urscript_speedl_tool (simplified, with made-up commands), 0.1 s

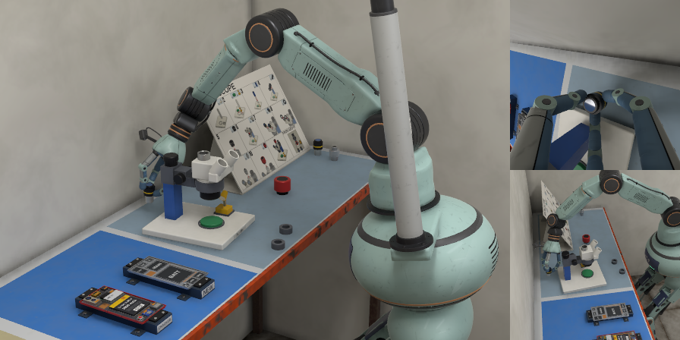R -289 850 2035, -48 82 -31, 62 57 54, 27, tips 0 -22 146, 18 10 146, -19 11 146. Base. Camera 1683, 0 37 93, 100 1 0

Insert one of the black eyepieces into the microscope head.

speedl(in_tool([-0.022, -0.039, -0.221, 0.08, 0.11, -0.59]), a=5)
rq_move(232)
set_thumb([0.000, 0.018, -0.008])
set_index([-0.016, -0.009, -0.010])
set_middle([0.010, -0.005, -0.005])
set_base([0.000, 0.000, 0.00])
